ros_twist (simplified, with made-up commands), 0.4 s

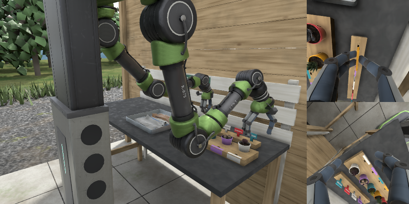R 525 -298 987, 0 1 -100, -88 48 0, 79, tips 0 -49 145, 12 48 146, -12 47 147. L 754 155 922, 0 0 -100, 100 2 0, 0, tips 0 8 145, 12 -9 146, -12 -9 147. Base. Camera -288 -658 1320, 58 78 -25, 80 -60 -1

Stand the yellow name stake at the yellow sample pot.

right_twist: {linear: {x: 0.000, y: 0.000, z: 0.000}, angular: {x: 0.00, y: 0.00, z: 0.00}}
right_gripper: {position: 0.079}
right_thumb: {thumb_x: 0.000, thumb_y: 0.000, thumb_z: 0.000}
right_index: {index_x: 0.000, index_y: 0.000, index_z: 0.000}
right_middle: {middle_x: 0.000, middle_y: 0.000, middle_z: 0.000}
left_twist: {linear: {x: -0.050, y: -0.008, z: 0.071}, angular: {x: 0.00, y: 0.00, z: 0.04}}
left_gripper: {position: 0.000}
left_thumb: {thumb_x: 0.000, thumb_y: 0.000, thumb_z: 0.000}
left_index: {index_x: 0.000, index_y: 0.000, index_z: 0.000}
left_middle: {middle_x: 0.000, middle_y: 0.000, middle_z: 0.000}
cmd_vel: {linear: {x: 0.000, y: 0.000}, angular: {z: 0.000}}
